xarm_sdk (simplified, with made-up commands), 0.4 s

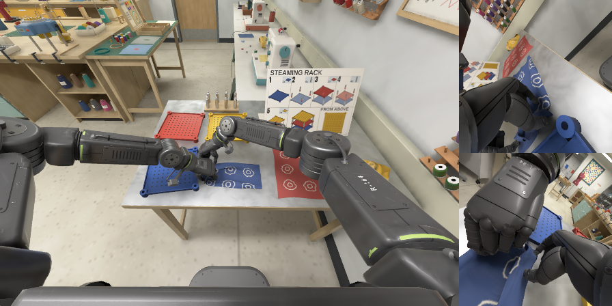R 532 87 21, -13 -1 -99, 5 100 -2, 17, tips 13 19 104, 13 60 105, 5 36 62, -8 34 55, -18 33 49. L 454 85 21, 14 1 -99, -6 100 0, 17, tips 13 -19 105, 12 -60 105, 5 -36 62, -8 -34 55, -18 -33 49. Base. Head 0 50. Camera 132 1 565, 64 0 -77, 0 -100 0
right.set_servo_cartesian([531.7, 87.2, 21.3, -178.9, -7.2, 176.7])
right.set_gripper_position(177)
right.move_thumb(12.7, 18.8, 104.5)
right.move_index(12.7, 60.1, 105.2)
right.move_middle(5.4, 36.4, 62.2)
right.move_ring(-8.2, 33.9, 55.2)
right.move_little(-18.0, 33.1, 48.6)
left.set_servo_cartesian([454.4, 84.5, 21.3, 179.8, 7.9, -176.6])
left.set_gripper_position(179)
left.move_thumb(12.9, -18.7, 104.6)
left.move_index(12.4, -60.2, 105.2)
left.move_middle(5.3, -36.5, 61.7)
left.move_ring(-8.3, -33.6, 55.2)
left.move_little(-18.0, -33.2, 48.9)
base.move(0.0, 0.0, 0.0)
head.move(0.1, 50.1)

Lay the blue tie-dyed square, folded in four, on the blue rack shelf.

right.set_servo_cartesian([532.1, 87.0, 29.5, -178.9, -6.8, 176.7])
right.set_gripper_position(180)
right.move_thumb(12.7, 18.7, 104.5)
right.move_index(13.1, 59.8, 105.3)
right.move_middle(5.4, 36.3, 61.9)
right.move_little(-18.1, 33.1, 50.0)
left.set_servo_cartesian([454.9, 84.4, 29.7, 179.9, 8.3, -177.1])
left.set_gripper_position(175)
left.move_thumb(12.8, -18.9, 104.6)
left.move_index(12.2, -60.0, 105.2)
left.move_middle(5.3, -36.5, 62.5)
left.move_ring(-8.4, -33.8, 55.1)
left.move_little(-18.0, -33.2, 49.4)
base.move(-0.1, 0.0, 0.0)
